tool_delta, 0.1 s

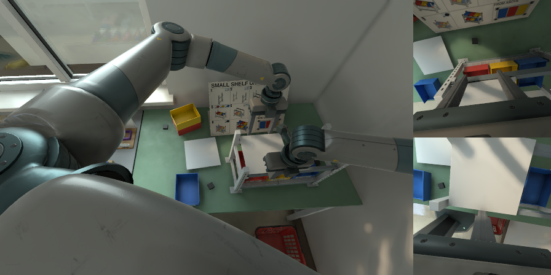R 242 631 225, -1 100 4, 100 0 9, 0. L 226 634 421, 1 99 -15, 100 0 9, 80. Base. Head 27 58. Camera 865, 0 85 53, 100 0 0

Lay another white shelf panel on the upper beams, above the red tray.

R496501494500501500500 L502500495500499500500 B500500500
